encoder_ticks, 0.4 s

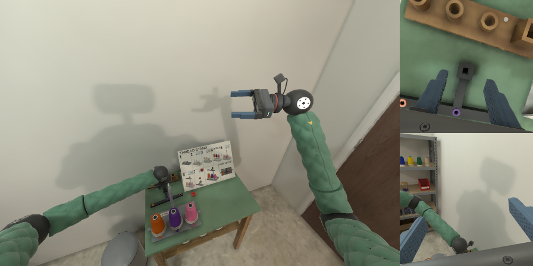R joints 37 35 -6 129 -77 65 -35, 620 -149 712, 18 98 -7, 94 -15 31, 110. L joints 42 43 -68 102 -143 79 78, 744 223 73, 28 10 -95, 36 -93 1, 50. Torso joints 865. Camera 153 -4 886, 84 -3 -54, -4 -100 0
2465,2447,1982,3515,1175,2788,1647,110,2528,2535,1269,3203,423,2947,2935,50,865

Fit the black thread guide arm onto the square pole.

2465,2447,1982,3515,1175,2788,1647,110,2525,2530,1267,3192,419,2940,2933,50,865
